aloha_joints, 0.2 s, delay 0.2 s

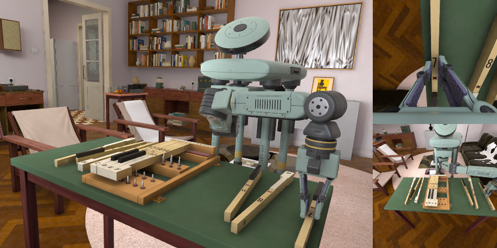R joints -21 111 -97 62 -68 94 73, 607 504 927, 0 0 -100, 17 -99 0, 14. Torso joints 590. Base. Camera 1246 670 1229, -73 -66 -18, -67 74 4
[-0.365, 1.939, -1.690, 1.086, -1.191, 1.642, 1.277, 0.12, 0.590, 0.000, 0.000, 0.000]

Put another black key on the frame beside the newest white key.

[-0.368, 1.943, -1.687, 1.079, -1.187, 1.650, 1.274, 0.00, 0.590, 0.000, 0.000, 0.000]
